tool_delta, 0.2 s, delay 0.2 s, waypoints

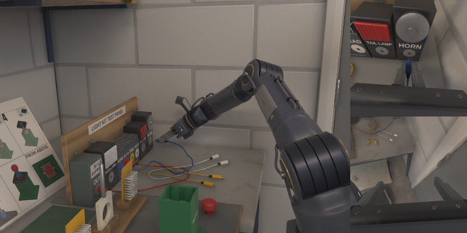R 570 153 1039, -50 78 38, 47 -13 87, 110. L -55 445 1302, -79 57 23, 28 0 96, 12. Base. Camera 1318, -1 27 96, 100 2 0

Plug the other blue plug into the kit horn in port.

R500500500500500500500 L500500506500500500488 B500500500
